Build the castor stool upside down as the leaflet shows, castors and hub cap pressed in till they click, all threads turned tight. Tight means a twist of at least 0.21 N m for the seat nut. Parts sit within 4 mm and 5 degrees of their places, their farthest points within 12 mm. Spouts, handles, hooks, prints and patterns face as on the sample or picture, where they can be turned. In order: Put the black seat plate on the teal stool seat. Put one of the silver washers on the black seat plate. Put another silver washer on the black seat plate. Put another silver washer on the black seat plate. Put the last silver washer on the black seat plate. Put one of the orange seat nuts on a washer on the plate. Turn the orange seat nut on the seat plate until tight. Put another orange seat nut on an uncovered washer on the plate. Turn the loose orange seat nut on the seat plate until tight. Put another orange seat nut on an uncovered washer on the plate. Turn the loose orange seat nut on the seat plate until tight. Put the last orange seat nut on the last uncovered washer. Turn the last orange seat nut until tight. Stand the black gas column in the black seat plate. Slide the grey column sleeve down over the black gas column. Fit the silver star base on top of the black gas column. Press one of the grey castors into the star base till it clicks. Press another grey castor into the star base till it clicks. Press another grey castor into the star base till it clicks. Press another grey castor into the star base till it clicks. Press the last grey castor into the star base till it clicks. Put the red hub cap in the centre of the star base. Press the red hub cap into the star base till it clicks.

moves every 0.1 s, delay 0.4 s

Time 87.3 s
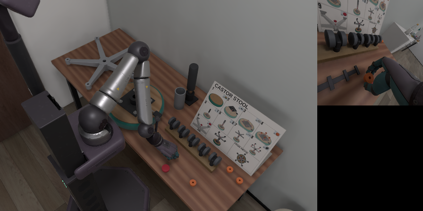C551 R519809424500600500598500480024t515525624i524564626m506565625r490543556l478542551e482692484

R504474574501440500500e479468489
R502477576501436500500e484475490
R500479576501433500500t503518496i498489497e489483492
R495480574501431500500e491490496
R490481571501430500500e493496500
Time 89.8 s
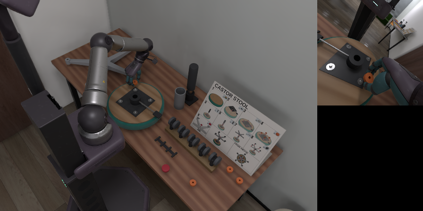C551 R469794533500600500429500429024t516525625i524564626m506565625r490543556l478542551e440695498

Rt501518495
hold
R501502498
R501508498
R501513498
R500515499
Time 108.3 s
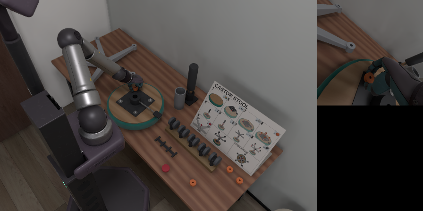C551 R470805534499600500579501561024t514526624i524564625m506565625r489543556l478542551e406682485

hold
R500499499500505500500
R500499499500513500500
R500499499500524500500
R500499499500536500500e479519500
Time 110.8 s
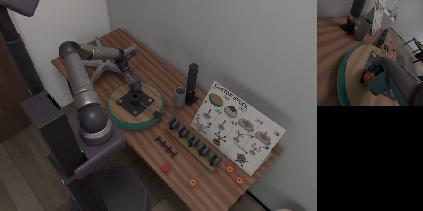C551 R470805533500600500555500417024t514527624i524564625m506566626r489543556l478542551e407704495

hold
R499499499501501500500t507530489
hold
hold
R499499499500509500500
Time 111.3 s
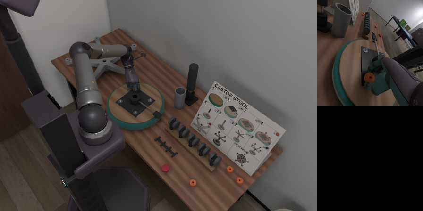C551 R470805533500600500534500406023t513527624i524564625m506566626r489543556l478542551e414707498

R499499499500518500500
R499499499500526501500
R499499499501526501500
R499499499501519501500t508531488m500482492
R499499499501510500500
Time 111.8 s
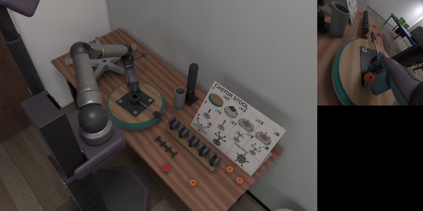C551 R470805533500600500526500403023t514527624i524564625m506566626r489543556l478542551e416707498

hold
hold
hold
R500499500500508500500
R500499500500515500500
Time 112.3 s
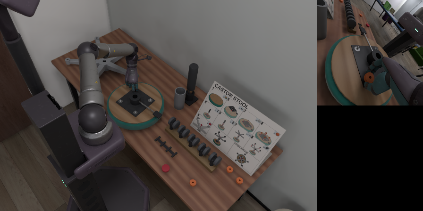C551 R470805533500600500501500400023t514527624i524564625m507566626r489543556l478542551e422708500

R500499499501520500500
R500499499501520500500
R500499499501515500500
hold
hold
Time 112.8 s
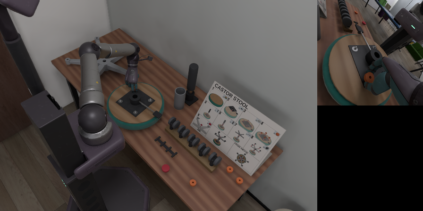C551 R470805533500600500488500401023t514527624i524564625m508566626r489543556l478542551e425709500

R499499500
Rt510531489
hold
R499499500500503500500
R500499500500508500500
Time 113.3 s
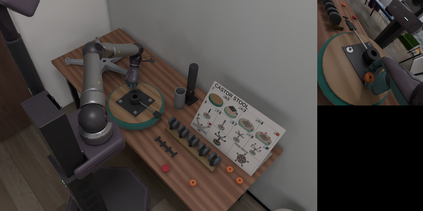C551 R470805533500600500475500403023t513527624i524564625m508566626r489543556l478542551e427709501

R500499499501512500500
R500499499501514500500
R499499499501512500500
R499499500500508500500
hold
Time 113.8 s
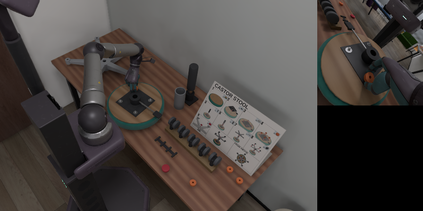C551 R470805533500600500469500405023t514527624i525564625m508566626r489543556l478542551e429709501

Rt510531488
R499499500501501500500
hold
hold
R500499500501506500500
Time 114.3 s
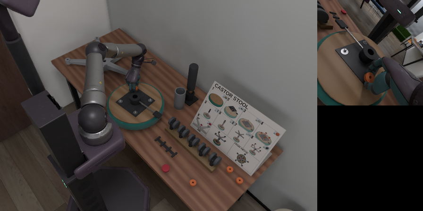C551 R470805533500600500459500409023t514527624i525564625m508566626r489543556l478542551e431709501

R500499499501510500500
R500500499501514500500t510531488m497481491e503504501
R499500500500514500500e496513502
R499499500500511500500e493514502
hold
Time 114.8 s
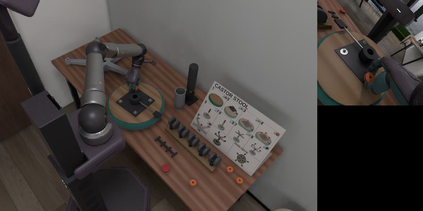C551 R470805533500600500453500412023t515527624i525564625m508566626r489543556l478542551e432708501

hold
hold
hold
Rt507524492i498489496m500487495
Rt502508498i499496499m500495499
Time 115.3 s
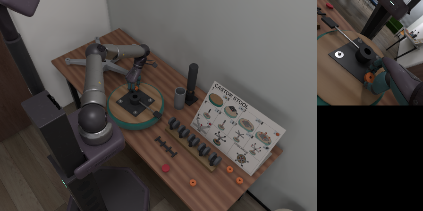C551 R470805533500600500444500417023t516527624i524563625m505565626r489543556l478542551e430712502

Rt499499500i500501500m500501500
Rt499497500i500503500m500503500
Rt500495500i500504500m500505500
Rt499492499i499509499m500509499r500500503l501498503
Rt499494500i499509499m501506499r500499504l500499503
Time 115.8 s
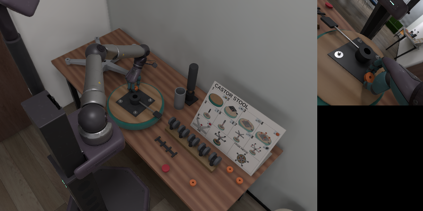C551 R470805533500600500443500418026t516525625i525566626m505567626r489543556l478542551e430712502

Rt499498500i499506500r500498507l501498505
Ri500501500m501500500r500499504l500499503
Rr500500504l500500502
Rr500500502l500500502
Rr500500502
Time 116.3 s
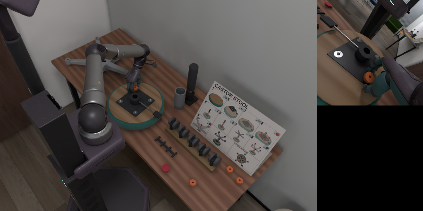C551 R470805534500600500443500418042t515518624i524576625m506575625r490541560l478540554e430712502

Rr500500502
Rr500500502l501500501
Rl501500501
R500496499t500498500i500502500m500502500r500499501
R500488499l500500501
R501477496l500499501
R504466491501499500500
R510459479500498500500
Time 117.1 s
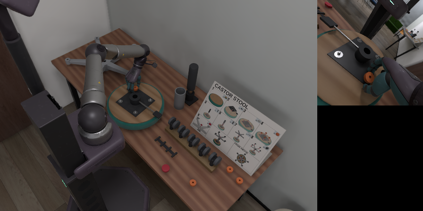C551 R470805533500600500443500418041t515519624i524575625m506575625r490541566l479540559e430712502

R518458464500497500500e490468491
R526464449500495500500e490469490
R531472440500493500500e492472490
R533480434500490500500e495476491
R534486432499486500500
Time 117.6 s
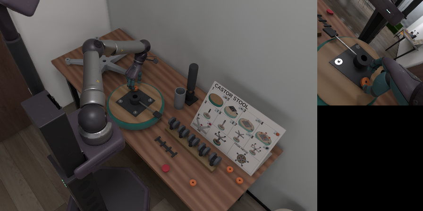C551 R473791528500600501445500417044t515517624i524577625m506576625r490540566l478539560e428701499

R535490431499482500500
R536493430499478500500
R536496430499474499500
R536498430500470499500
R536500430500467499500e499488494
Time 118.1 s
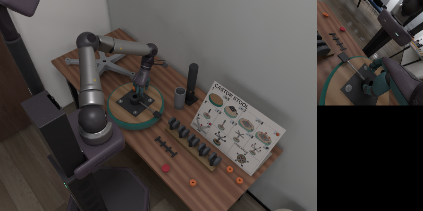C551 R487783501499600501459501409044t515517624i524577625m506576625r490540566l478539560e425690495

R536501430499464500500
R536502430499463499500
R536503431499461499500
R536504431499461499500
R535506431499462499500
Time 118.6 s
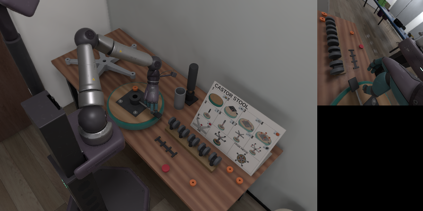C551 R505782469499600501507501400044t515517624i524577625m506576625r490540566l478539560e426683492

R535507431500464499500
R536508431500466499500
R535509432500470499500
R534510434500474498500
R533512436500478498500
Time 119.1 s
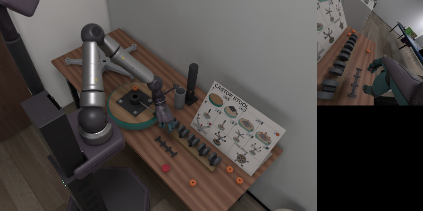C551 R519784443498600501554501416044t515517624i524577625m506576625r490540566l478539560e441673487

R534515435500482499500e582494433
R535519435500486499500e576504432
R534525436500489499500e570515434
R530531441501492499500e563524440
R525537450501495499500e555533452
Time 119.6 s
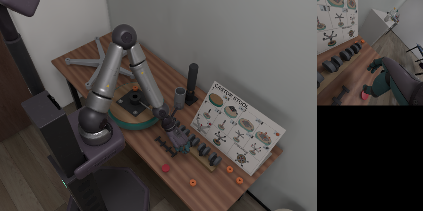C551 R536790413498600499582501443044t515517624i524577625m506576625r490540566l478539560e478664464

R518539463500497499500
R510536477500498499500
R504531489
R501524495
R499517498
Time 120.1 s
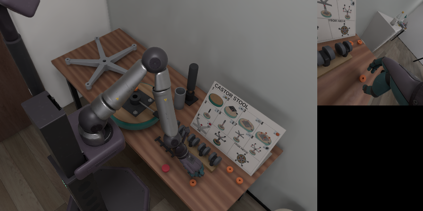C551 R547803393499600500587501451044t515517624i524577625m506576625r490540566l478539560e504674442

R499509500
R499504500
hold
hold
hold
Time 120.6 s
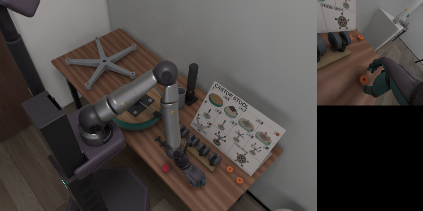C551 R548813390499600500588501452044t515517624i524577625m506576625r490540566l478539560e511684440

R499504500
R499509500
R499515500
R499518500
R499517500
R499514500
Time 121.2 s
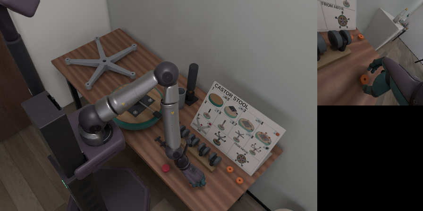C551 R548815390500600500588500452044t515517624i524577625m506576625r490540566l478539560e512686441

hold
hold
hold
hold
Rt500505500i500496500m500495500
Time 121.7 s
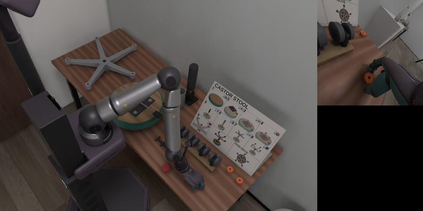C551 R548821390499600500588500452044t515517624i524577625m506576625r490540566l478539560e515692442

hold
Rt500505500i500496500m500495500
Rt500504500i500496500m500495500
Rt500504500i500496500m500495500
Rt500504500i500496500m500495500
Rt500504500i500496500m500495500
Rt500499500i500496501m500500499
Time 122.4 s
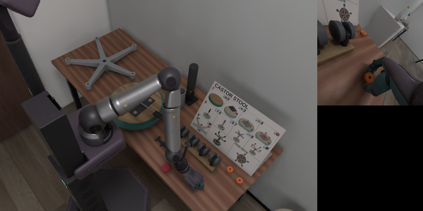C551 R548821390500600500588500452033t515523624i524572625m506571625r490540566l478539560e515693442

hold
Rt500503499i499500500m500498499
Rt500511498i499498499m500495499r500500499l501501499
Rt501516496i499496498m500492498r500500497l501500497
R500498500t501514497m500493498l501501497
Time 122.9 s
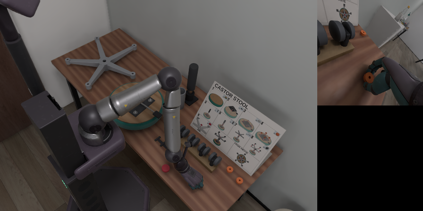C551 R548821390500600500588500452028t515524625i524567626m506567625r490540566l478539560e515693442

R500495500i499494498r500500497
R500490500m500492498r500500497l501501498
R499484499l500500498
R499482499t501513497r500500497l500500498
R499483499r500500497l500500498
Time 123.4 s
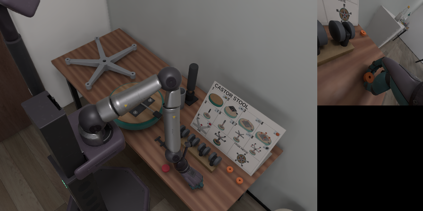C551 R548821390500600500588500452025t515526624i524567625m506566625r490540564l479539557e515692442

R499488500t501514497l500501498
R499493500m499492497r500501497l500501498
Ri500494499l500501498
Rt501515496
Rr500501499l500501499
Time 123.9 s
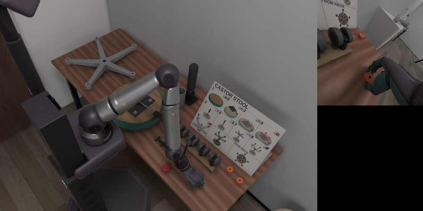C551 R549815390500600500588500452025t516526624i523567625m507566625r490540559l478540553e512686440

Ri499493498m500491497
Rt500515496r500501499
Rt500516496r500501499
R499495501500498500500i499493498
R498489502500494500500m500491496r500501499
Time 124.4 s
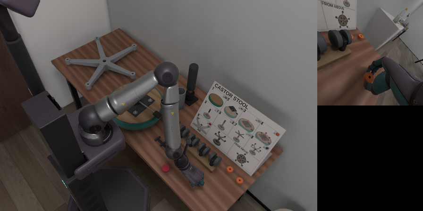C551 R548814390499600500588500452025t516527624i524567625m506566625r490541557l478542551e512685440

R493481508500487500500
R485474517500479500500
R475471529500470500500e480468495
R467470540500462500500e477466496
R460471549501454500500e476467496
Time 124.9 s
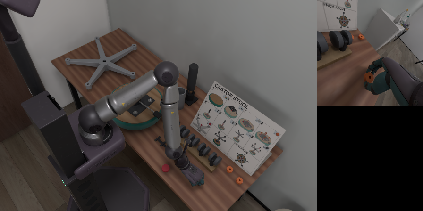C551 R548811391499600500591500458025t515526624i524566625m506566625r490543556l478542551e511682439

R456473554501449500500
R454475557501445500500
R453478558501443500500
R452479558501440501500
R452481558501437501500
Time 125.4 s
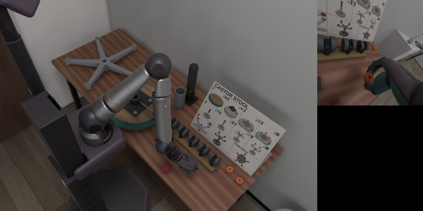C551 R534799407500600499599500513025t515526624i524566625m506565625r490543556l478542551e501668437

R453482557501435501500e473482511
R453483556501434501500e473485516
R454484555501433501500
R455485554500433500500t502517495
R456486553500433500500
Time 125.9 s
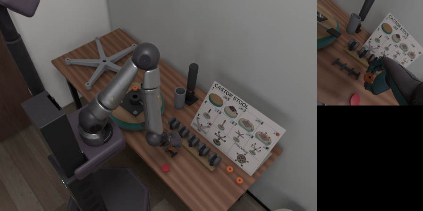C551 R516791430500600499560501580025t515526624i524566625m506565625r490543556l478542551e490657438

R456486554500433500500
R456487555500434501500
R455488556500434501500
R454489557500435500500
R453490557500436500500
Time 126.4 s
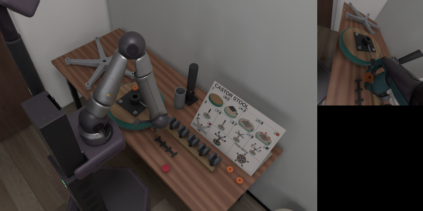C551 R494784455501600500457501591025t516526624i524566625m506565625r490543556l478542551e476652447

R452492558500438500500
R452495558500440501500
R452499559500443501500
R452504558500446501500
R455512555501450500500e468528543
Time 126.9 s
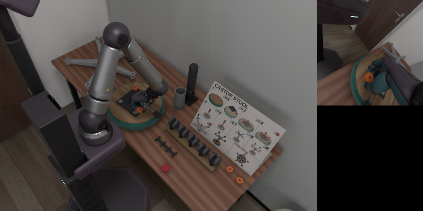C551 R474779480501600500401501516025t516527624i524567625m506565625r490543556l478542551e462652459

R460521548501455500500t500516495e459535546
R468529536501462500500e456538544
R479532523501470500500e461536537
R490529511501479500500e471530527
R497523503e481523518
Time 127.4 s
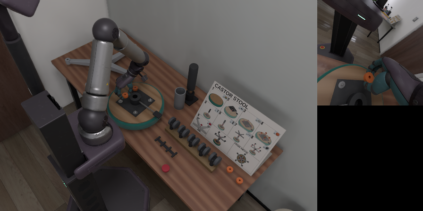C551 R454782504500600500419500441025t516526624i524566625m506565625r490543556l478542551e448662476

R500516500500495500500e489515511
R500508499
hold
hold
hold
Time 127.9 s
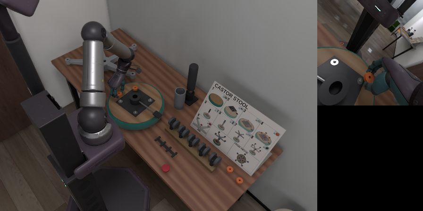C551 R449793510500600500440500420025t515526624i524566625m506565625r490543556l478542551e436674487

R500506499e494507504
R500512499e490513508
R500516499e491515509
R500515499e495513508
R500512499
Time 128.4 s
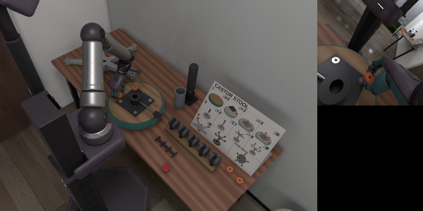C551 R449795510500600500441500419025t515526624i524566625m506565625r490543556l478542551e435675488

R500509499
R500505499
hold
hold
hold
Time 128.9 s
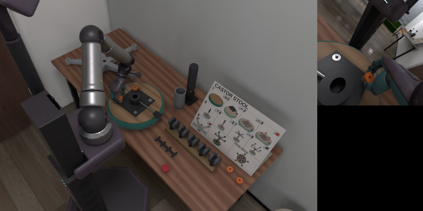C551 R449802510500600500441500419025t515526624i524566625m506565625r490543556l478542551e433680491

R500503499
R500505499500501500500
R500505499500507500500
R500502499500516500500
R500502499501527500500
R500501499501535500500
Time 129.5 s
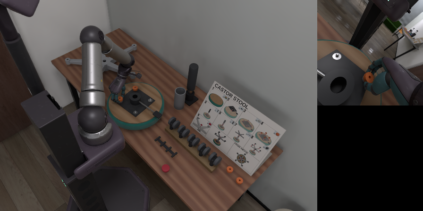C551 R449803510500600500441500420024t515526624i524566625m506565625r490543556l478542551e433681491

R500501499500534500500
R500501499500529500500
R500501500500518500500
hold
hold
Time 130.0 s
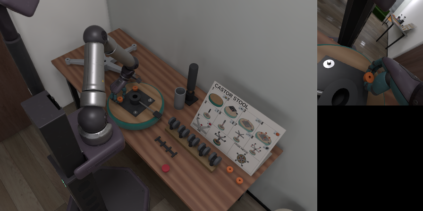C551 R449803510500600500414500449024t515526624i524566625m506565624r490543556l478542551e438679490

R500501499
hold
hold
Rt501508498i499497499m500495498
Rt501500500i500499500m500499500
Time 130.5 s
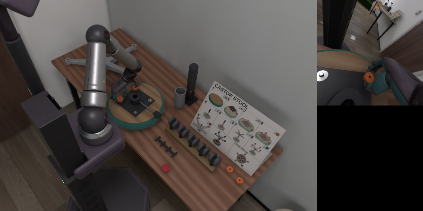C551 R449803510500600500408500460025t515526624i524566625m506565624r490543556l478542551e440678490

Rt500498500i500502500m500502500
Rt500496500i500504500m500504500
Rt500493500i500509500m500510500r500499502l500499501
Rt500493500i500508500m500510500r500498506l501498505
Rt500496500m500506500r500499505l500499503
Rm500502500r500499503l501498504
R498498498m500500501r500500502l501498503
R494496496
R492495491r500500502l500500502
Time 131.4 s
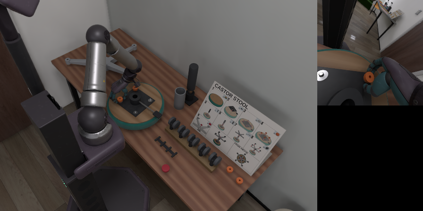C551 R449804510500600500408500460043t515518624i524576625m506576624r490541560l478540555e440678490

R493496483r500500502
R492498479l500500501
R487499478r500500502l500500502
R480499485t502505500r500500502
R475499495t501507500
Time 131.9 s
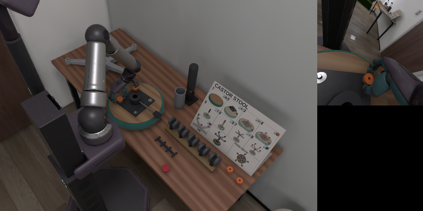C551 R447803509500600500408500460045t514516624i524576625m506576625r490541563l479539558e439676489

R476499507t499509500
R481499516t495509500
R491500523t491506500
R503500525t489500500
R515501520t491496500
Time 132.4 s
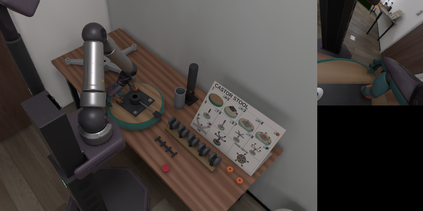C551 R440802503501600500408500460045t523516624i524576625m506576625r490541566l478539560e435674487

R523500511t494493500
R525500499t498491501
R521500489t501492501
R514499480t504493501
R504499476t505497500
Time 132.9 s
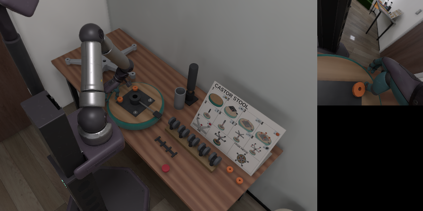C551 R441802511500600500408500460038t510524624i524576625m506576625r490541566l478539560e435677489

R494499477t507500500
R484500481t508503500
R477500490t506506500
R474499501t504509500
R478499512t500511499
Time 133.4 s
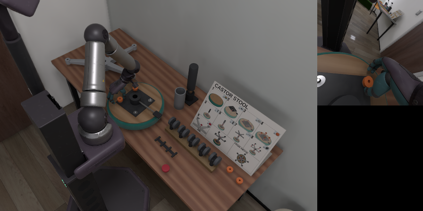C551 R446803505500600500408500460051t511510624i524576625m506576625r490541566l478539560e438675488

R486499521t495511499
R496500525
R509501524t489499500
R519501516t489493501
R525501505t492490502
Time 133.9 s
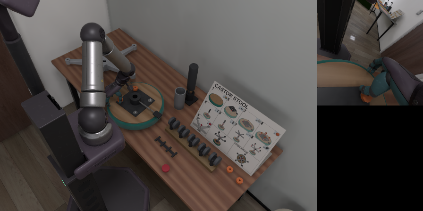C551 R439802504501600500408500460042t526519624i524576625m506576625r490541566l478539560e434674487

R524500494t496487502
R519500484t500488501
R509500477t504491501
R498499475t507495501
R488499479t507500501
